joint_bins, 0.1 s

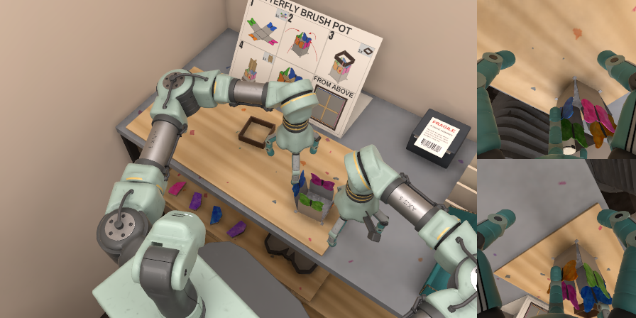R joints 100 18 -92 103 -115 107 109, 456 -28 86, 1 0 -100, -51 86 0, 108, tips 0 -63 147, 54 31 147, -53 30 147. L joints 93 39 -84 102 -127 121 10, 495 189 88, -1 0 -100, 98 -22 -1, 109, tips 0 63 147, 54 -32 146, -52 -32 147. Torso joints 300. Base. Camera -27 -249 1068, 36 45 -82, 73 -69 -6

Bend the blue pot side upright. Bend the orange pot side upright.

126 127 128 129 127 127 130 197 128 128 128 128 128 128 128 128 128 126 127 128 128 127 127 130 198 128 128 128 128 128 128 128 128 128 128 128 128 128
